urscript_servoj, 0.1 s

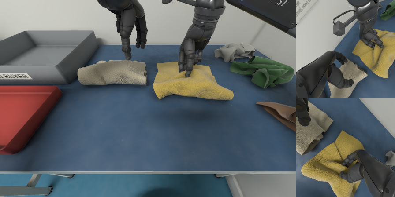R joints 140 24 -90 67 -78 102 -135, 634 -128 824, -54 0 -84, 84 0 -54, 16, tips 16 28 125, 24 59 126, 6 59 126, -10 40 66, -21 39 60. L joints 147 25 -84 85 90 -81 42, 639 38 903, 0 0 -100, -93 37 0, 60, tips 15 -9 125, 23 -84 125, 7 -84 125, -10 -41 66, -21 -39 60. Torso joints 20. Base. Head 0 20. Camera 333 0 1033, 66 0 -75, 0 -100 0
servoj([2.4471, 0.4164, -1.5730, 1.1755, -1.3620, 1.7814, -2.3626]) # right
rq_move(211) # right
set_thumb([0.016, 0.028, 0.125]) # right
set_index([0.024, 0.059, 0.126]) # right
set_middle([0.006, 0.059, 0.126]) # right
set_ring([-0.010, 0.040, 0.066]) # right
set_little([-0.021, 0.039, 0.060]) # right
servoj([2.5649, 0.4323, -1.4715, 1.4893, 1.5714, -1.4222, 0.7367]) # left
rq_move(96) # left
set_thumb([0.015, -0.009, 0.125]) # left
set_index([0.023, -0.084, 0.125]) # left
set_middle([0.007, -0.084, 0.125]) # left
set_ring([-0.010, -0.041, 0.066]) # left
set_little([-0.021, -0.039, 0.060]) # left
set_torso([0.020])
set_base([0.000, 0.000, 0.0000])
set_head([0.0010, 0.3480])

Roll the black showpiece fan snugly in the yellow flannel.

servoj([2.4452, 0.4150, -1.5739, 1.1723, -1.3642, 1.7792, -2.3650]) # right
rq_move(241) # right
set_thumb([0.015, 0.035, 0.125]) # right
set_index([0.024, 0.052, 0.126]) # right
set_middle([0.006, 0.054, 0.126]) # right
set_little([-0.021, 0.039, 0.059]) # right
rq_move(97) # left
set_ring([-0.010, -0.041, 0.067]) # left
set_little([-0.021, -0.039, 0.059]) # left
set_base([0.000, 0.000, 0.0001])
